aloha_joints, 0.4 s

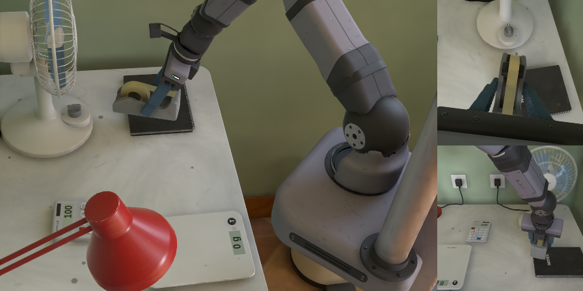R joints 18 52 94 49 25 -89, 597 -85 87, 38 21 -90, 46 -89 -1, 58. Torso joints 830. Camera -145 872 1186, 35 -61 -71, -82 -57 8
[0.317, 0.900, 1.634, 0.860, 0.429, -1.560, 0.45, 0.830]

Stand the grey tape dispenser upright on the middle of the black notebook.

[0.419, 1.031, 1.437, 0.778, 0.460, -1.451, 0.37, 0.830]
